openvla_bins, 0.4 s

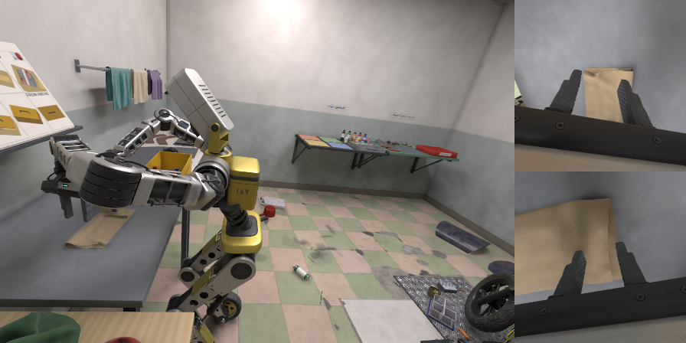R -581 144 979, -13 94 31, -7 -32 94, 40. L -524 128 688, -13 93 35, -98 -16 7, 49. Base. Camera 1400, 13 -93 -35

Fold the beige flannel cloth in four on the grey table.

126 139 132 128 128 128 94 128 128 128 128 128 128 113 128 128 128
